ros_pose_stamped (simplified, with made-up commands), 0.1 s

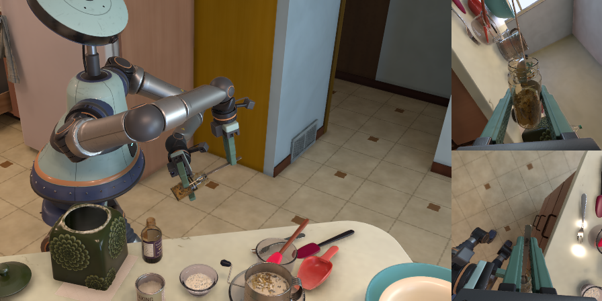R 457 -127 181, 15 8 -98, 50 -87 0, 10. L 343 -209 121, 29 -95 -9, -32 -18 93, 44. Camera 483 -1457 982, -3 86 -50, 100 5 4
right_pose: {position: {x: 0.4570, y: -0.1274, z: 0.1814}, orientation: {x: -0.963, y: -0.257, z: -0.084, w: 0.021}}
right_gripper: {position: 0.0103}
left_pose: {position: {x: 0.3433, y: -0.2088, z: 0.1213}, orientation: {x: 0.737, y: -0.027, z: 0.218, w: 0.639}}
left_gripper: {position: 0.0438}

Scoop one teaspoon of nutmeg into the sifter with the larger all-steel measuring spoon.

right_pose: {position: {x: 0.4443, y: -0.1349, z: 0.1744}, orientation: {x: -0.963, y: -0.257, z: -0.082, w: 0.021}}
right_gripper: {position: 0.0000}
left_pose: {position: {x: 0.3434, y: -0.2087, z: 0.1215}, orientation: {x: 0.737, y: -0.027, z: 0.218, w: 0.640}}
left_gripper: {position: 0.0342}
